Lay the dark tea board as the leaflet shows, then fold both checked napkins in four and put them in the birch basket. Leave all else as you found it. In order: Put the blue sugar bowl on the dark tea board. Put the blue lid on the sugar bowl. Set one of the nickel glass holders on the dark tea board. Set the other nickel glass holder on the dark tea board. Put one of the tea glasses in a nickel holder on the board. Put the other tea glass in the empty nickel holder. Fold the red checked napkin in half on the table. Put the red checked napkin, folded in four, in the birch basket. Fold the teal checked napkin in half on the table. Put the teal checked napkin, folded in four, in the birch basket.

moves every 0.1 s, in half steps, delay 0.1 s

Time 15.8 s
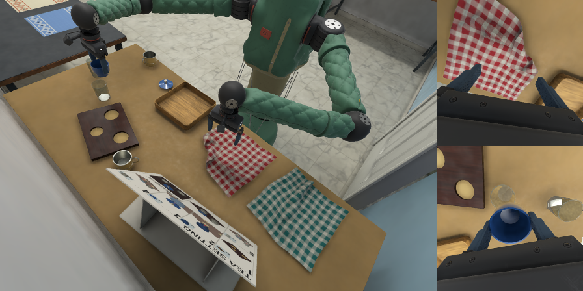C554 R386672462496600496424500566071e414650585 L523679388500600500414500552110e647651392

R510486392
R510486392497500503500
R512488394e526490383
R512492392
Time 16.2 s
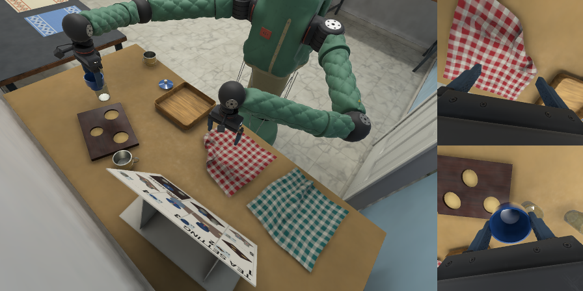C554 R388670438495600494425500566071e417650561 L523679387500600500414500552110e647651392

R510502394497500503500
R508522399
R509544408495500503500
R509566422
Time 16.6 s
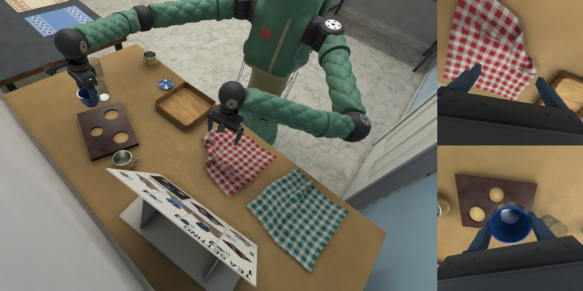C554 R390672415494600493425500566071e423648539 L523679387500600500414500552110e646650392

R505582450497500503500e532530440
R502578474497500503500e523532462
R500558490e517528477
R502532498
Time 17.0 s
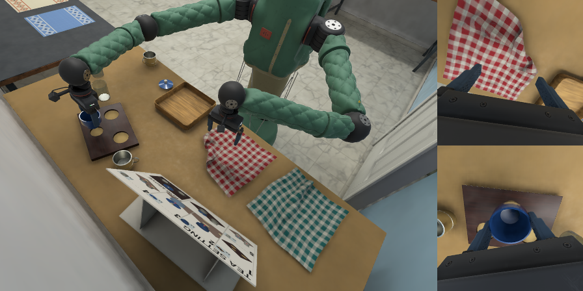C554 R391688402492599492425500566071e428653528 L523679388500600500414500552110e646650392

R503512503
hold
hold
hold
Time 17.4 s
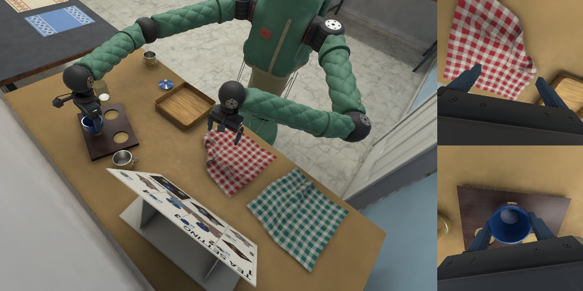C554 R391693402492599491424500566071e429655529 L523679388500600500414500552110e647650392

R501504504
R499512506
R501514506
R503510503
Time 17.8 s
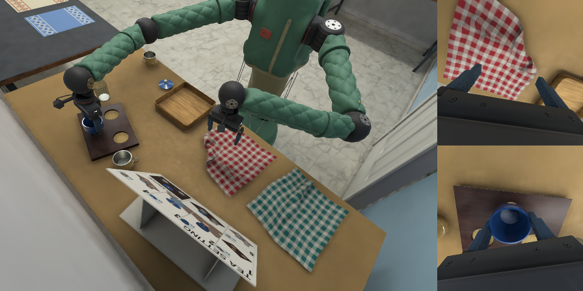C554 R390695402492599491425500566071e428656529 L523679388500600500414500552110e646650392

R505506503
R505502503502500498500
R505500505503500497500
R505500503505500495500
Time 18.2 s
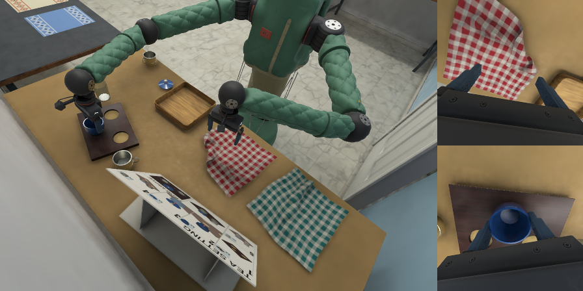C554 R391697403493599492424500566071e428657530 L523679388500600500414500552110e646650392

R502500502508500494500
R500500498510500492500
R500504498510500494500
R502504498507500495500
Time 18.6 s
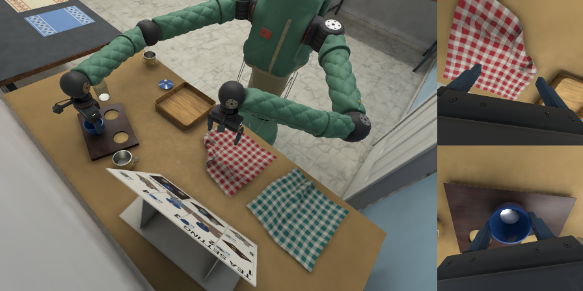C554 R390699402499600499424500566071e431656524 L523679388500600500414500552110e646650392

hold
hold
R502498502500500500519
hold
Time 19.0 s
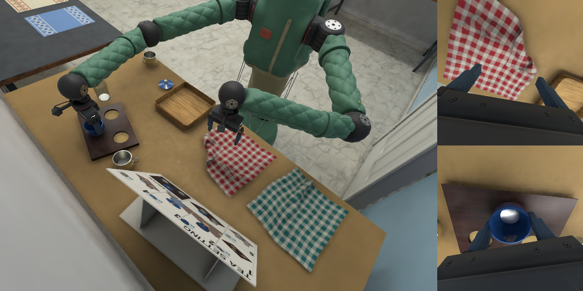C554 R390699403500600500425500566071e432656523 L523679388500600500414500552110e646650392

hold
hold
R504492501
R504478501
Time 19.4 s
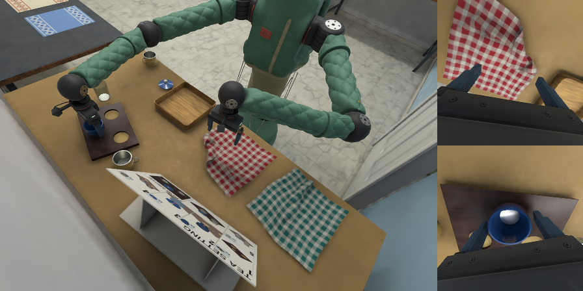C554 R390700403500600500425500566090e432656523 L523679388500600500414500552110e646650392

R507462506
R522450528
R541446554
R552462577e468510571
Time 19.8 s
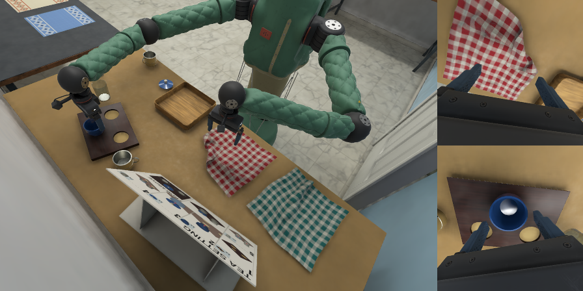C554 R393692406500600500425500566090e430655526 L523679387500600500414500552110e646650392

R562478588e467516581
R566494591e472522578
R568500591
R566504591
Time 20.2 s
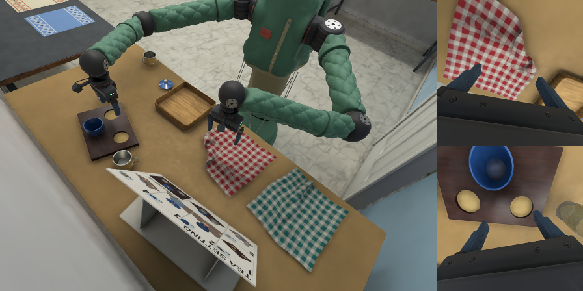C554 R408689427499600500425499566090e420658551 L523679388500600500414500552110e647651392

R566506589
R566506589
R566506591e490512574
R566508591e491508576
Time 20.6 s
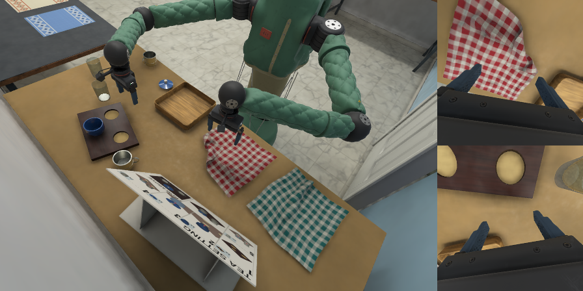C554 R420690444499600500425500566090e417661566 L523679388500600500414500552110e646651392

R566508591e493508574
R567508593e496508573
R566506591e497500569
R568506591
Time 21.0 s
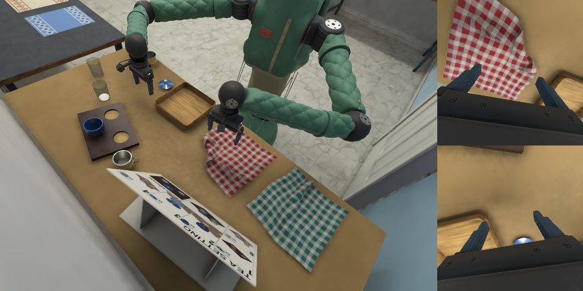C554 R433692463499600500425500566090e415661584 L523679388500600500414500552110e646650392

R566506591
R564506588
R560506581
R547504564
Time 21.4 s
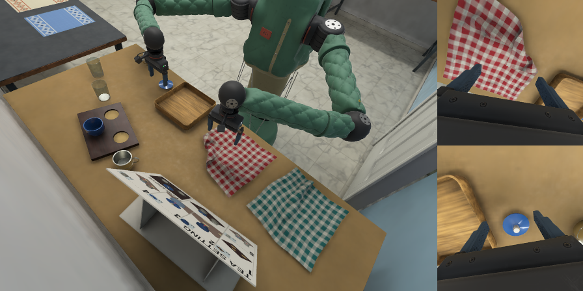C554 R446694482499600500424500566090e415659601 L523679388500600500414500552110e646651392

R531502544
R518500520
R507498506
hold
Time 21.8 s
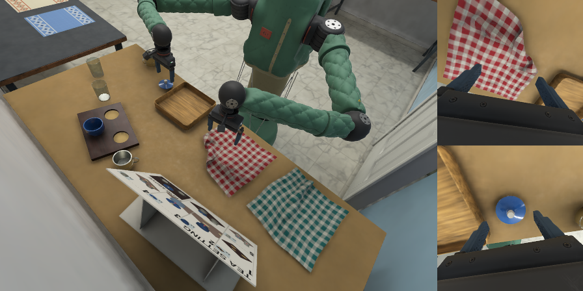C554 R452695490500600500424500566090e416658609 L523679388500600500414500552110e646651392

hold
R502514502500500500460
R502532502500500500460
R500538502500500500464
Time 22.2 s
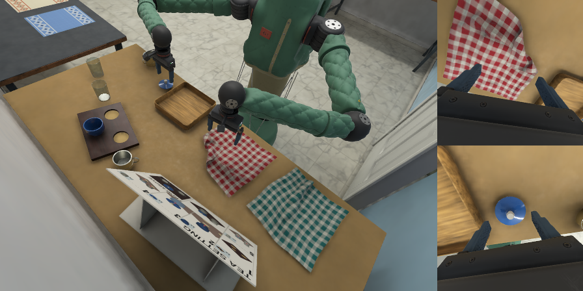C554 R452697490500600500424500566071e416658610 L523679388500600500414500552110e646651392

R500536502
R502522500
hold
hold
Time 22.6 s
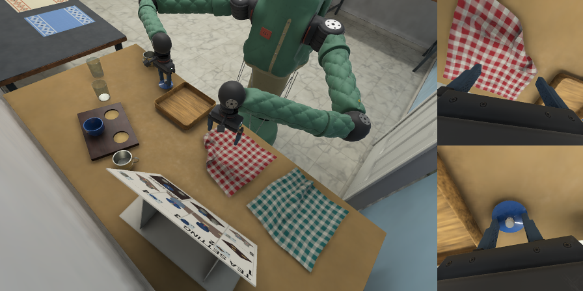C554 R451704490500600500424500566046e417660611 L523679388500600500414500552110e646651392

hold
R502496500500500502465
hold
R502496500500500500500
hold
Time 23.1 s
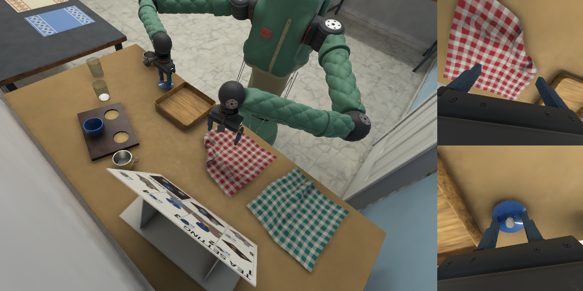C554 R451704490500600500424500566036e417661610 L523679388500600500414500552110e646651392

hold
hold
R500490498
R496476491
R484466472
